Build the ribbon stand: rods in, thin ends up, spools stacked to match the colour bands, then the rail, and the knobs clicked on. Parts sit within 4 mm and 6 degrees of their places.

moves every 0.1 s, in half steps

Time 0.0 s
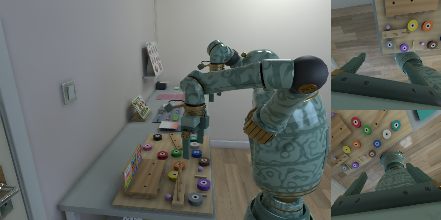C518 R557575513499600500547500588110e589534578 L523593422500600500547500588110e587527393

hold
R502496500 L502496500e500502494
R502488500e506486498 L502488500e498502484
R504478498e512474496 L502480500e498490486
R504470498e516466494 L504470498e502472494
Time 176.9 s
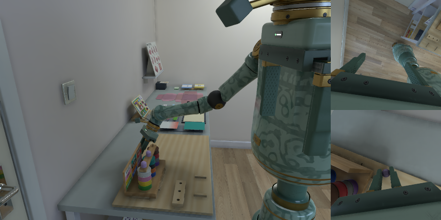C518 R464640509451584479460500592021e562579520 L540530318500600500500500600110e611464315

R536422495498532500500
R535424479500534500500
R535428465500534500500
R533434453500534498500
R533444443500534498500
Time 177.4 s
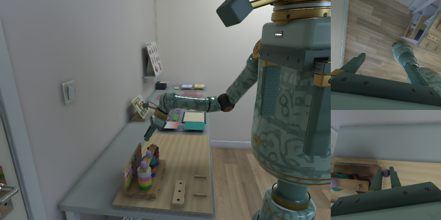C518 R473620503446584495491500600021e573584523 L540530318500600500500500600110e611464315

R532452437500534500500
R530462433500530500500
R524474435500524498500
R515494454500514498500
R507508476
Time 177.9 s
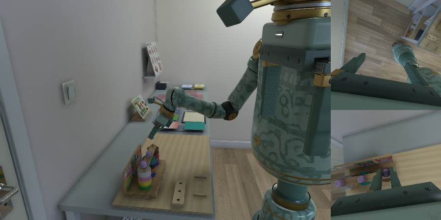C518 R480611487447585508515500599021e573589509 L540530318500600500500500600110e611464315

R504512490
R502508498
R500504500
R500504500
hold
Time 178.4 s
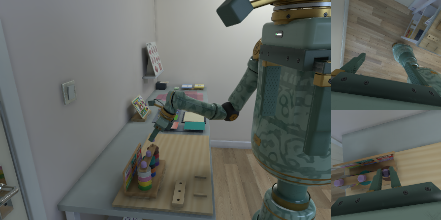C518 R480613486447585508515500599021e573590508 L540530318500600500500500600110e611464315

hold
hold
R502508500500500502500
R502516498
R502516500
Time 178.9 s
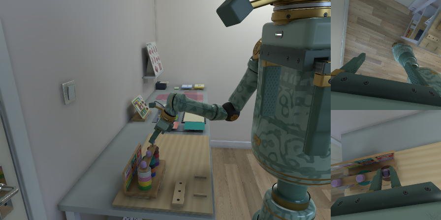C518 R480616485447584508515500599021e574590508 L540530318500600500500500600110e611464315

R500512500
R500510500
R500510500
hold
hold
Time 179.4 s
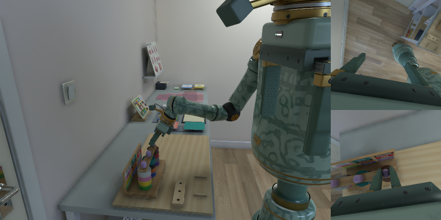C518 R480618486447584508515500599021e575590509 L540530318500600500500500600110e611464315

hold
R502504500
R502512500
R500522500
R500530500
R502532500
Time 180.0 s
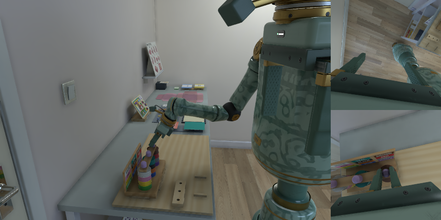C518 R480620485445583508515500599021e575590509 L541530318500600500500500600110e611463315

hold
R502516502
R502500502
R500498502
R500498502
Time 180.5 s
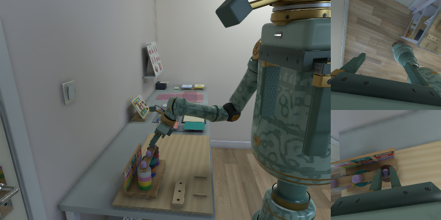C518 R480620485446584508515500599021e575591509 L540530318500600500500500600110e611464315

hold
hold
hold
hold
R500498500500500500512
hold
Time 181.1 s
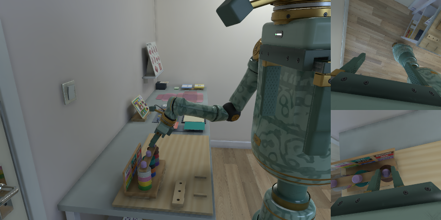C518 R480619486446584508515501599033e575591509 L540530318500600500500500600110e611464315

hold
hold
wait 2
R506488500
R514470500
R530456497
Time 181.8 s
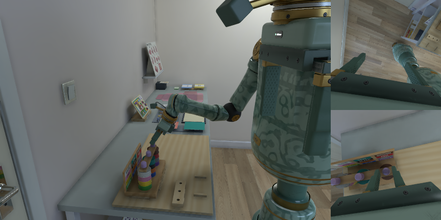C518 R483615485446584508515501599033e576591509 L540530318500600500500500600110e611464315

R548446493
R564446492
R574454490
R568466490
R554478495
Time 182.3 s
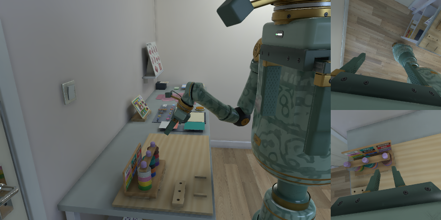C518 R500603483446584508515501599033e585595504 L540530318500600500500500600110e611464315

R536488497
hold
hold
R500500500
hold
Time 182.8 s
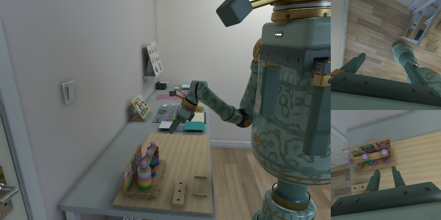C518 R503602483447584508515501599033e588596502 L540530318500600500500500600110e611464315

hold
hold
hold
hold
hold
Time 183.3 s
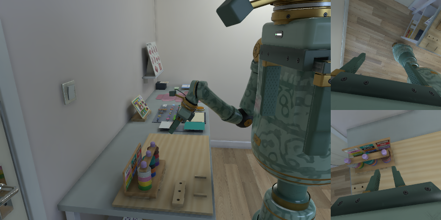C518 R503602483447584508515501599033e588596502 L540530318500600500500500600110e611464315

done
